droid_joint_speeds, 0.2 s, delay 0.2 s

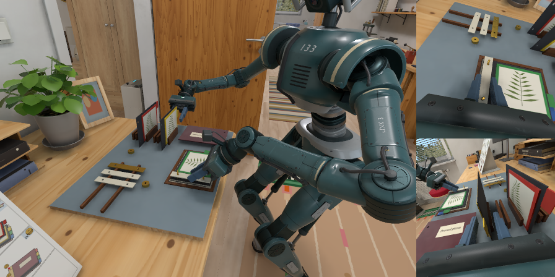R joints 18 53 -27 97 -64 47 -70, 492 -195 848, 39 85 -34, 91 -41 0, 34. L joints 48 57 -75 124 -156 52 54, 471 152 815, 66 -31 -68, -43 -90 0, 21. Torso joints 336. Base. Camera 559 716 1255, -19 -85 -48, -98 21 3

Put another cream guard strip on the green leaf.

[0.01, 0.00, -0.01, 0.00, 0.00, 0.00, 0.00, 0.69, 0.00, 0.00, 0.00, 0.00, 0.00, 0.00, 0.00, 1.00, 0.000, 0.000, 0.000, 0.00]
